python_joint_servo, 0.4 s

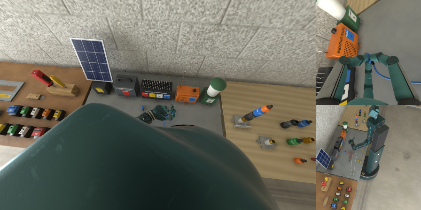R joints -74 -7 95 -93 -90 -103, 361 162 80, 73 -37 -58, -63 -4 -77, 5, tips 0 -9 150, 11 6 150, -9 5 151. Torso joints 713. Base. Head 41 64. Camera 76 41 786, 33 29 -90, 66 -75 0
arm.servo_j([-1.299, -0.121, 1.652, -1.625, -1.562, -1.794])
arm.gripper.move(0.005)
arm.move_thumb(0.000, -0.009, 0.150)
arm.move_index(0.011, 0.006, 0.150)
arm.move_middle(-0.009, 0.005, 0.151)
torso.move(0.713)
base.move(0.000, 0.000, 0.000)
head.move(0.723, 1.120)

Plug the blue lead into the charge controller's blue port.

arm.servo_j([-1.343, -0.142, 1.537, -1.740, -1.330, -2.029])
arm.gripper.move(0.013)
arm.move_thumb(0.000, -0.006, 0.149)
arm.move_index(-0.020, -0.001, 0.129)
arm.move_middle(0.023, -0.003, 0.128)
